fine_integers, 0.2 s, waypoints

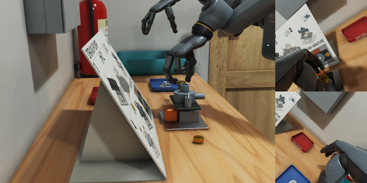R 531 -191 232, 0 0 -100, 100 0 0, 96, tips 17 -13 122, 29 106 123, 6 107 125, -18 107 121. L 557 145 117, 0 1 -100, -99 -16 0, 35, tips 17 -21 123, 26 -72 124, 6 -73 124, -13 -40 67. Camera 859 1059 341, -18 -95 -27, -98 19 -2
53087,-19078,23250,-22185,-22217,43,9600,1686,-1271,12193,2906,10597,12349,560,10700,12461,-1797,10679,12108,55747,14537,11699,-23864,20330,99,3502,1700,-2103,12342,2583,-7207,12420,560,-7303,12427,-1311,-4027,6655

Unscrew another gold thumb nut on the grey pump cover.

53070,-19059,23294,-22210,-22207,60,9600,1682,-1267,12195,2905,10594,12350,560,10697,12462,-1797,10676,12109,55580,14591,11678,-18802,25075,-77,3486,1712,-2113,12343,2605,-7179,12417,560,-7340,12461,-1334,-4017,6583
